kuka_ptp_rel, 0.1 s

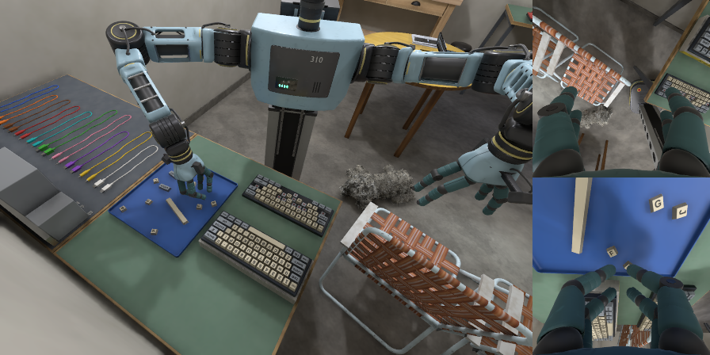R joints 109 74 -125 119 -85 59 59, 419 -257 81, 8 26 -96, -95 32 0, 13, tips 19 -15 131, 19 15 131, -19 15 131, -19 -15 131. L joints 121 58 -105 86 -75 102 -62, 496 339 298, 0 0 -100, 0 -100 0, 112, tips 19 66 131, 19 -66 131, -19 -66 131, -19 66 131. Torso joints 702. Base. Camera 834 -35 688, -64 -4 -77, -13 99 6

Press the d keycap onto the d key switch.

R: PTP_REL {A1 -0.79, A2 1.73, A3 0.64, A4 -4.14, A5 1.74, A6 1.04, A7 -6.08}
R: GRIP(13.1)
